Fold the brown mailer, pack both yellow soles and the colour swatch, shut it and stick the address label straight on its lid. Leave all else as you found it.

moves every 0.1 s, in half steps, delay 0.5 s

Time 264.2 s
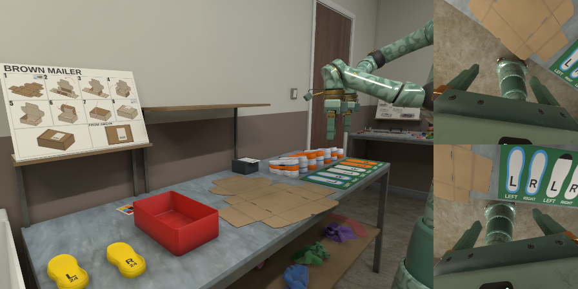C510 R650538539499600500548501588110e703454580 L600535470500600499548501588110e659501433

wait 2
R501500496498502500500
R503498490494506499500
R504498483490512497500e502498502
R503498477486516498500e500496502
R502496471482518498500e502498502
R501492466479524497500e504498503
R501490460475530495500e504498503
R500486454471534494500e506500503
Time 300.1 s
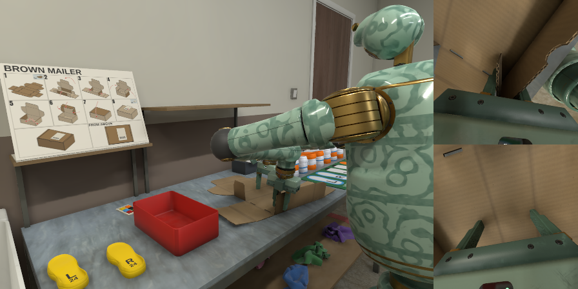C510 R554605524488599493447500585100e628541505 L557602473492599512570514430017e505532425

L502500498498500498500
L500500500
L499500504497496496540
L494502519488486485540
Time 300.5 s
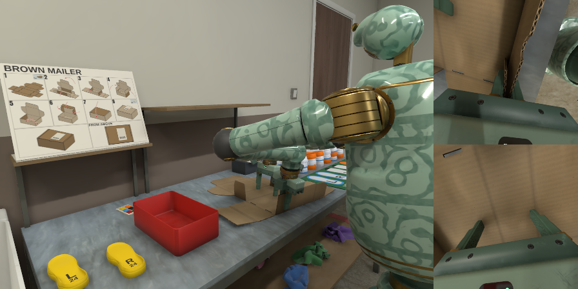C510 R554605524488599493446500584100e628541506 L560602472491599514552516416022e506532426

L491504536478474475540
L493504541483462476538
L497504539490454483500
L498506529495452491500
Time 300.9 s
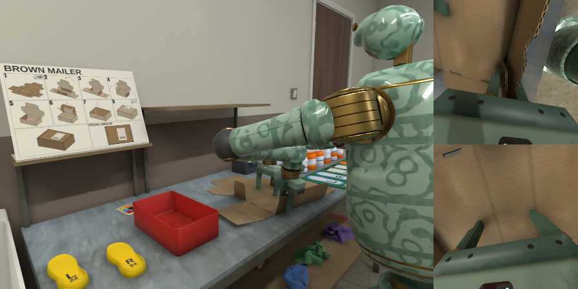C510 R554605524488599493446500584100e628541506 L560602473493599511555513417062e506532426

L499512520497458496500
L499520510500476500500
R502514498500500500480 L499524504
R500498498 L500518500
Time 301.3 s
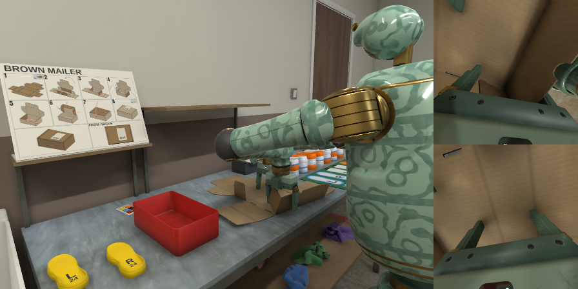C510 R554605524488599493446500584100e628541506 L559603481507600500577495436100e508533428

R506478499500500500460 L500518500500500498500
R533436502500500498461
R571406501501500496460e583462560 L500516498497500496500
R602402496503500496500e609454564
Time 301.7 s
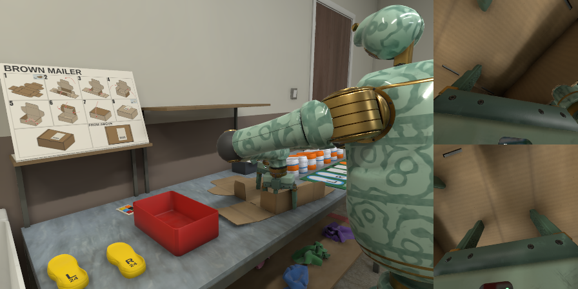C510 R554605524488599493446500584090e628541505 L559605483507600502586495449099e509534429

R619418486503498494496
R615452469503498492500
R605482454503500490500
R601498440501500490500
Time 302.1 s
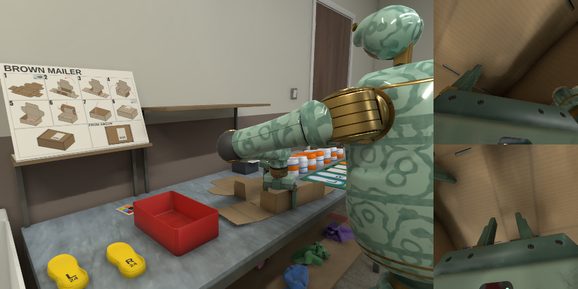C510 R564590524490599495446499584011e638537513 L559605483505600503586497450099e509534429

R600500432501500492495
R594500431501500492500
R584500434501500492500
R562500449501500494500
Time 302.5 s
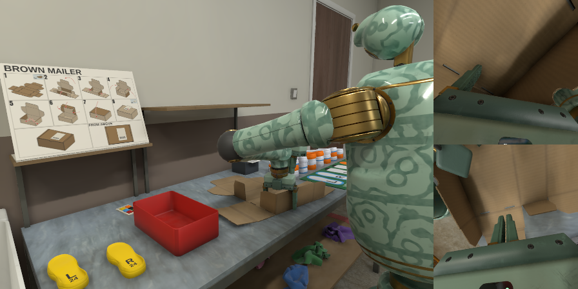C510 R586581518494600498446498584005e661530521 L559605483505600503586497450099e509534429

R540500466
R520500483
hold
R500502500
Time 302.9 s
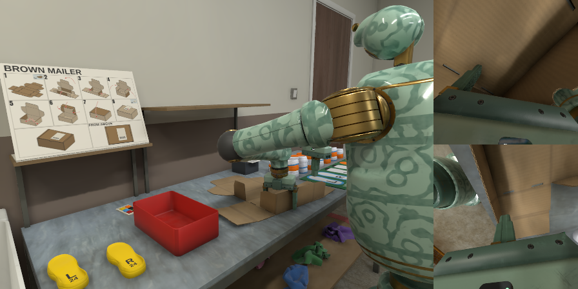C510 R607581502498600501446499584000e677528522 L559605483505600503586497450099e509534429

hold
hold
hold
R498500502
